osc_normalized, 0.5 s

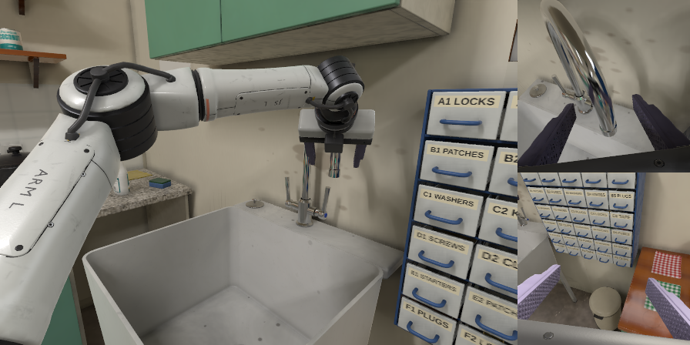R 299 -320 1192, 77 36 -53, 29 -93 -22, 128. L 696 403 1100, 69 40 -60, 50 -87 0, 85. Camera 135 67 1236, 67 70 -26, 72 -69 0

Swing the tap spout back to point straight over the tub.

[0.000, 0.000, 0.000, 0.000, 0.000, 0.000, -1.00, 0.006, -0.006, 0.000, 0.000, 0.000, 0.000, 0.72]
